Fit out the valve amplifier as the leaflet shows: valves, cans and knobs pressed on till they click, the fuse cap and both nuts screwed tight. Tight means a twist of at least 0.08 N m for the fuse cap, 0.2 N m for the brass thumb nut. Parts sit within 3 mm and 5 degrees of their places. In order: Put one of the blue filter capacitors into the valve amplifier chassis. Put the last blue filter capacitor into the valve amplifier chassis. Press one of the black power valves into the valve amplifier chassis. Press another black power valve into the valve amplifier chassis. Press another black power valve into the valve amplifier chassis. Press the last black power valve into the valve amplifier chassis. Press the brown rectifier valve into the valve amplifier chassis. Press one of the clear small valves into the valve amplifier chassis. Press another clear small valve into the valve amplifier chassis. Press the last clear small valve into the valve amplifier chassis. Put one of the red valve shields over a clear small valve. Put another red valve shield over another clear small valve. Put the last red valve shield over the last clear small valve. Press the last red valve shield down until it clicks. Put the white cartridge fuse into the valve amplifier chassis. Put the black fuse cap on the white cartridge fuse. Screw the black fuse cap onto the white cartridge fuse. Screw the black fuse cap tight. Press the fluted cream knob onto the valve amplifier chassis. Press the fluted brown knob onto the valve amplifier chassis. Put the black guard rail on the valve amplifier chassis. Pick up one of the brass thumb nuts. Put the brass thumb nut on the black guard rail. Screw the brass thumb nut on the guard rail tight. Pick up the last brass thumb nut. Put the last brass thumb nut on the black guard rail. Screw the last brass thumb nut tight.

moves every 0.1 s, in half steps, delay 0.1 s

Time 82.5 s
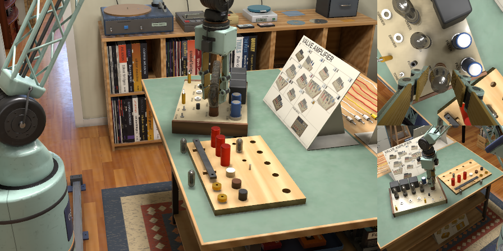C527 R524667650500600500579500439055e453502601

R499420498
R499416498
R491428487
R478452464498504501500
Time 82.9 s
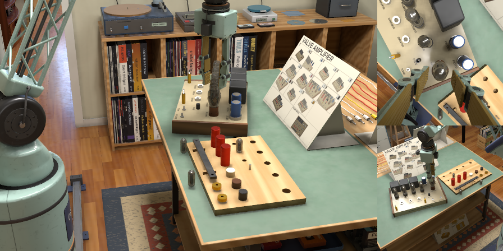C527 R524651650501600500579500439054e445497596

R467480440500510500500
R455506422501518502500
R448522410499524503479
R447532406498526501500
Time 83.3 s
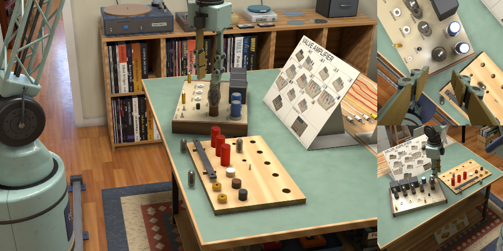C527 R516647636501600501573500431054e434490584

R446540408497526502500
R449544412497526502500
R452554417497526502500
R455562422497524502500
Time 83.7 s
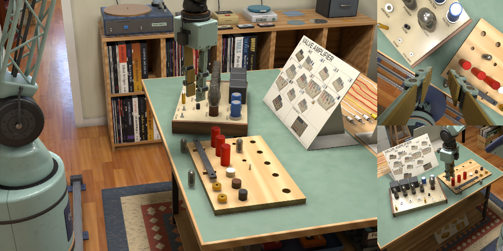C527 R505656616501600502558501418033e430487576

R462570436496520501500
R474574457496516501500
R485562477496510501500
R495544489
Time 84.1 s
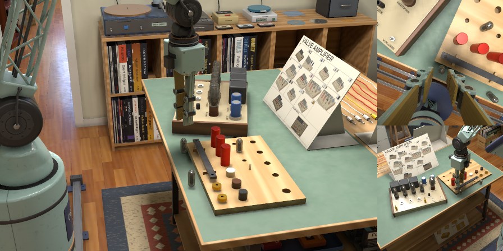C527 R497671604501600502545501411033e437489577

R498522497
hold
hold
R500500500
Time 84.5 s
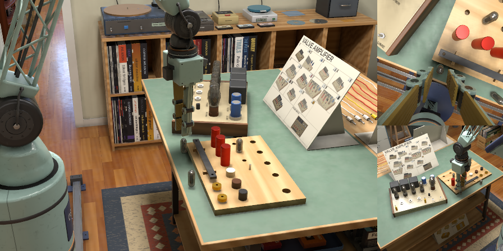C527 R497675604500600500545500411033e439490578

hold
hold
R500510500
R501522502
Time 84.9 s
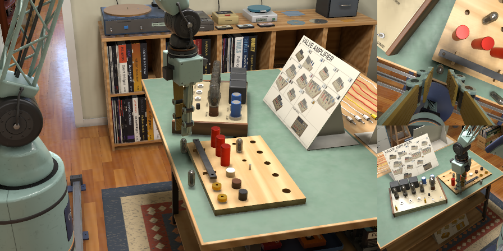C527 R497675604500600500545500411033e440491578

R501540502
R500548500
R500546500500500500500
R500534500
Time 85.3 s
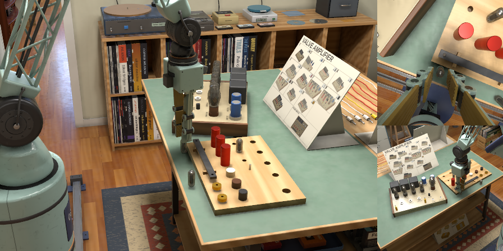C527 R497684604500600500545500411033e449495582

R500522500
R500516500500500500467
R500508500
hold
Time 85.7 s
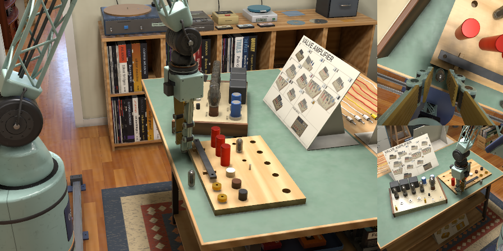C527 R497689604500600500545500411033e452497584

R500500500
hold
hold
hold
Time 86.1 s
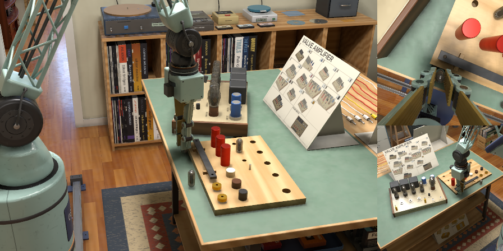C527 R497689604500600500545500411019e452497584

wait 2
R500490500
R500478500
R498460501
R502448506
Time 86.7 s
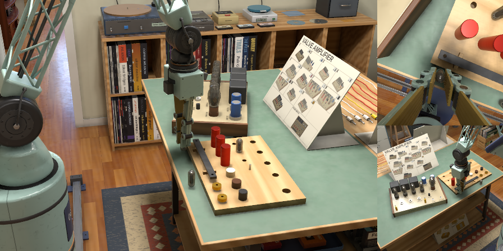C527 R497686604500600500545500411019e450496583

R503450527500500500500
R508462552
R512472576
R514472594
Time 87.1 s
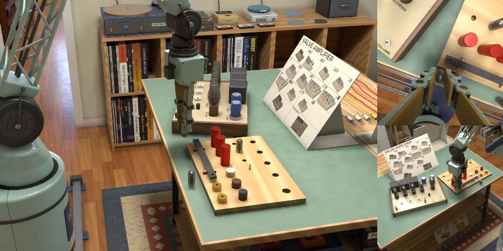C527 R498676611501600499545499411019e442492582

R515474603
R516478604
R515480603
R515482605
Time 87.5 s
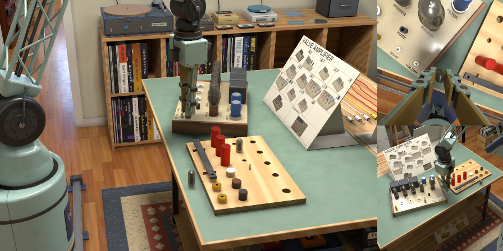C527 R502670635500600498545498411019e440494594

R515480605
R516482604
R515482603
R515482605
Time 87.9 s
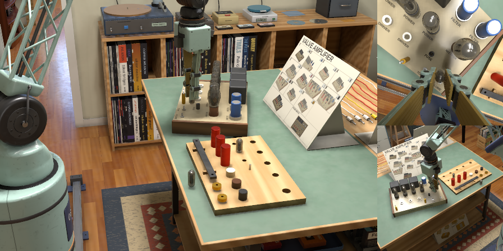C527 R505665658500600498545498411019e442498604

R515484605
R516482604
R516484604504502499500
R516486604
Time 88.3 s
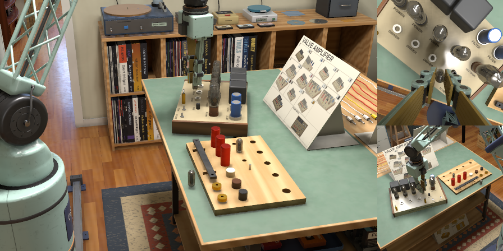C527 R508661680500600498544498410019e444504615

R517492606
R517496606
R516504604
R515518598
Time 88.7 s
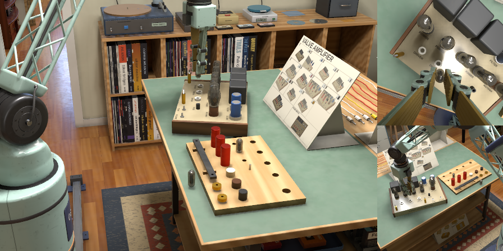C527 R512660703499600498544498410019e447512629

R513534580
R509548557
R504542528
R504530509
